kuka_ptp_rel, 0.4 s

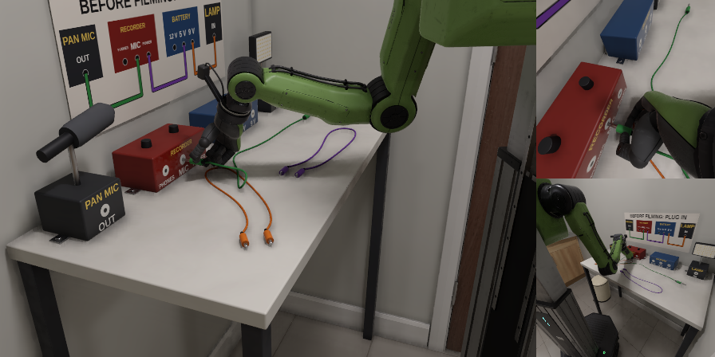R joints 0 17 109 -88 131, 485 -295 26, 65 25 -71, -28 -80 -54, 2, tips 18 34 106, 18 58 107, 6 45 64, -10 42 57. Torso joints 786. Base. Camera 367 653 419, -3 -91 -41, -100 4 -2

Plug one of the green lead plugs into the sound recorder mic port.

PTP_REL {A1 2.20, A2 0.03, A3 -2.82, A4 0.72, A5 -0.75}
GRIP(0.0)
SET_thumb({thumb_x 0.3, thumb_y 5.2, thumb_z -2.8})
SET_index({index_x 1.0, index_y -5.0, index_z -3.2})
SET_ring({ring_x 0.0, ring_y 1.0, ring_z -1.1})
